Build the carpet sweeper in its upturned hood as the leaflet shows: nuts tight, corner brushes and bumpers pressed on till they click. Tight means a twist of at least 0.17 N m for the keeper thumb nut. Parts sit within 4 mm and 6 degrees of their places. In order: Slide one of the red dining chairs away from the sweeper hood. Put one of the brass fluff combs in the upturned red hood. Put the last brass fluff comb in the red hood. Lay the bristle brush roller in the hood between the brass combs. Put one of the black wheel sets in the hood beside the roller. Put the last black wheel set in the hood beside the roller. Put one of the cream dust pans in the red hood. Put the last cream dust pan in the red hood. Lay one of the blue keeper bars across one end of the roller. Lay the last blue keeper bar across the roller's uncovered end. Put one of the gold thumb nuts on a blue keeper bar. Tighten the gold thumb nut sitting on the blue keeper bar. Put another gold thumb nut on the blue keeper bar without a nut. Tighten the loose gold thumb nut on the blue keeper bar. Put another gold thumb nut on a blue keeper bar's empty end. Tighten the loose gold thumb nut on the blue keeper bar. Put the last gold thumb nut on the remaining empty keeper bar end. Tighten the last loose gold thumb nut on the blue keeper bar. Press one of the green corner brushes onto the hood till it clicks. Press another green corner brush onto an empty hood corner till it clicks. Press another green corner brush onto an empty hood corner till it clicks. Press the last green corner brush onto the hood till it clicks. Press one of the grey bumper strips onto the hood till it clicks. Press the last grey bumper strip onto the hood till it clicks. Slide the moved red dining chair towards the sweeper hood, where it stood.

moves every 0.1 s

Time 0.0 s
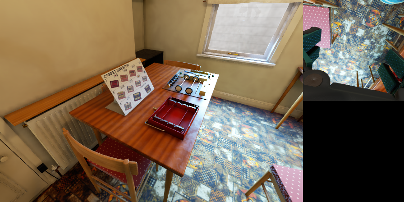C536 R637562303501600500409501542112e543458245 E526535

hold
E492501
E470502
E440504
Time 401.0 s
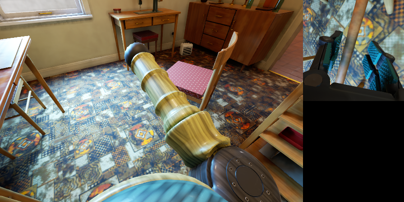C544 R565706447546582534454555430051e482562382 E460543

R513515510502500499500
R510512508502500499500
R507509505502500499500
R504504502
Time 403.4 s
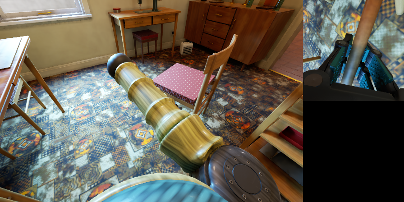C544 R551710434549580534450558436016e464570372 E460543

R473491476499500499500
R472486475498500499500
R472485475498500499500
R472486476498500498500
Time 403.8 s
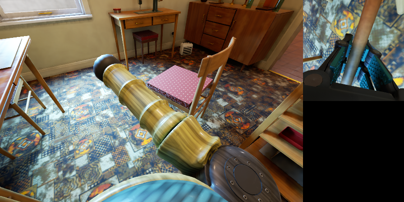C544 R541708424549581533447558437016e453568364 E460543

R473491477498500498500
R473492476498500498500
R472491476498500499500
R472491476498500499500
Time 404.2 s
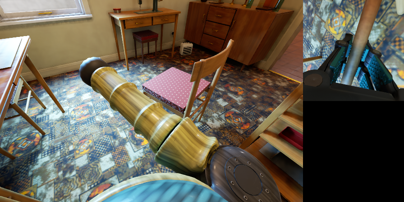C544 R529709414550580532446558439016e444566355 E460543

R472491477498500499500
R473491476498500499500
R473491476498500499500
R472491476498501499500
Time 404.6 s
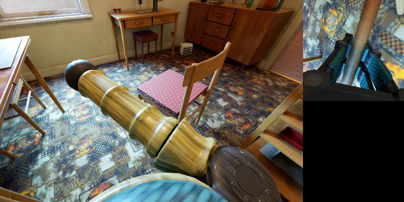C544 R518709404551580530444558441016e436565345 E460543

R472491476
R473491476498500499500
R473491477498501499500
R475492479
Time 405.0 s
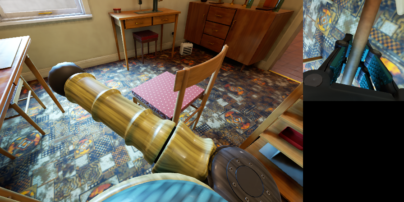C544 R508708395552580529442558443016e429562335 E460543

R481495483498500499500
R488499489
R494500495
R498500498
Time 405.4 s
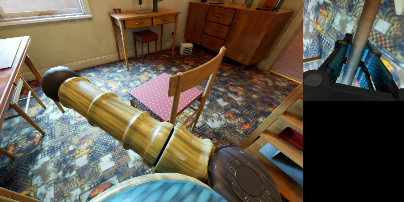C544 R504711391553580528442558443016e426564331 E460543

R499499499
hold
hold
hold
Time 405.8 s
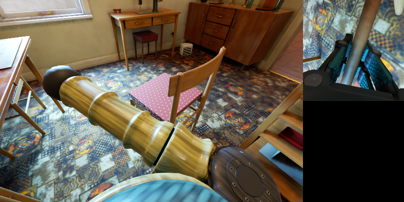C544 R504711392553580528442558443016e427563332 E460543

R500507500498499499534
hold
hold
hold
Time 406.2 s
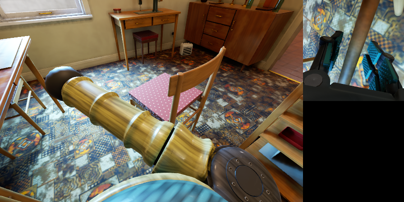C544 R504713392553580527443557441050e427564333 E460543

hold
hold
R500499499
R495494497499500501500
R490487495499500502500
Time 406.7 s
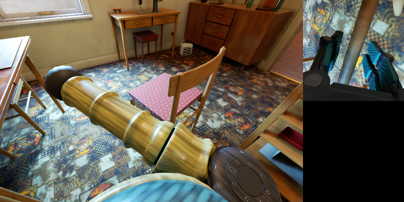C544 R503712391553581526443557441050e428563333 E460543

R485481492498500503500
R481478490497500503500e511460504
R481475488496500504500e514456504
R481472487496500504504e515455501
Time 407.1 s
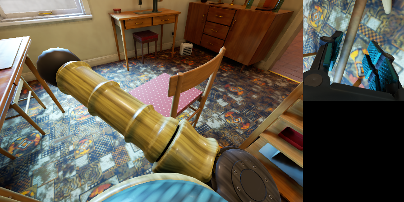C544 R496703387549584523440552439050e431547333 E460543

R480466483496500505500e518448498
R479460479495500506507e523441496
R480456477495499507500e529437496
R480455477495499508504e535436496
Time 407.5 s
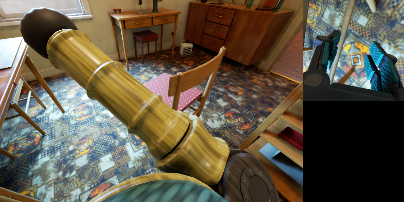C544 R488686378541589519437543435058e439523330 E460543

R480454478495500508500e542436496
R480453481494500508511e548438497
R479452486494499509500e556440500
R478451489495499510515e564442502
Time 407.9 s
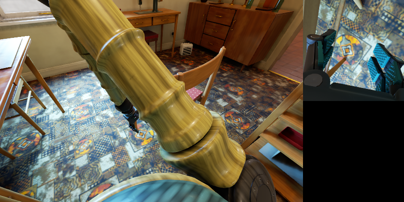C544 R479665369530595513433530432073e459496327 E460543

R477451494495500511500e570448504
R477450497495500511516e573455504
R477450500495500511500e573461504
R477451501495500511512e571469503
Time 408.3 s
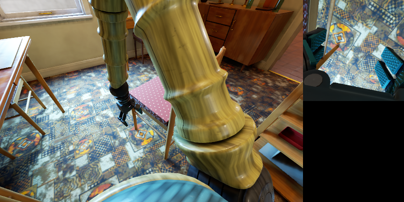C544 R469644367514599506430515430100e488476328 E460543

R480457501495500510500e562477503
R483463500496499509504
R488474500497500506500
R493485500498500504500
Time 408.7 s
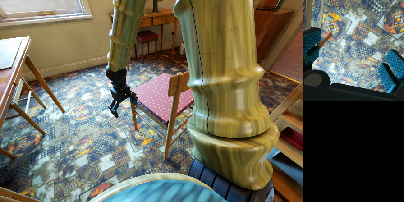C544 R461628367502600501429502429112e509468328 E460543

R496494501
hold
hold
hold
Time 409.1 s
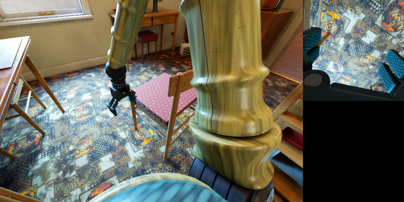C544 R461627367500600500430500429112e512468328 E460543

hold
hold
hold
hold
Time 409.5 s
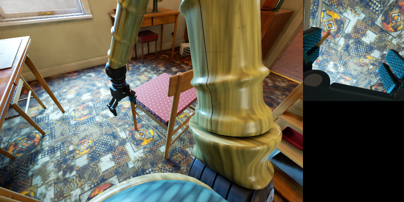C544 R461627367500600500430500429112e512468328 E460543

hold
hold
hold
hold
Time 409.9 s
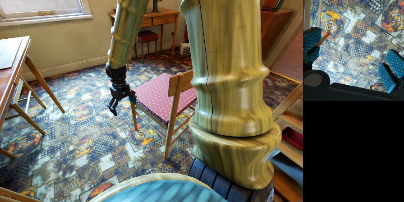C544 R461627367500600500430500429112e512468328 E460543

done
